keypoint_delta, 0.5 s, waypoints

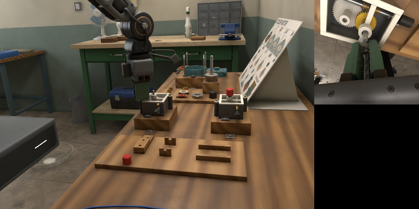R -55 217 760, 0 100 0, 28 0 -96, 13. Base. Camera 308, -2 31 95, 100 5 0

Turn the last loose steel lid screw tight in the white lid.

R500500500507500488493500512 B500500500
